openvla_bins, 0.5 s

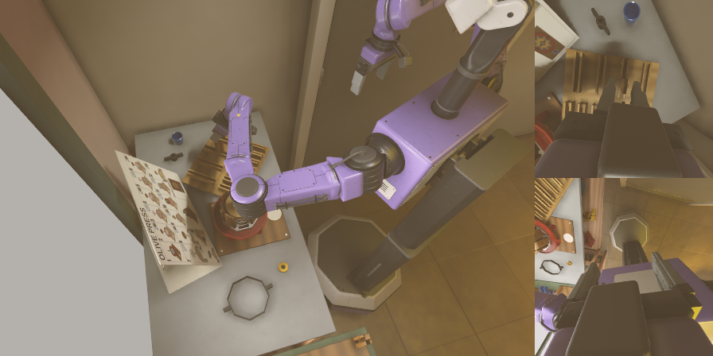R 289 -276 936, -2 52 86, 79 -51 33, 94. L -183 -157 1194, -46 30 83, 41 -76 50, 30. Base. Camera 1085, 2 -52 -86

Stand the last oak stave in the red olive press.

128 128 128 128 128 128 255 128 128 132 128 127 127 81 128 128 128
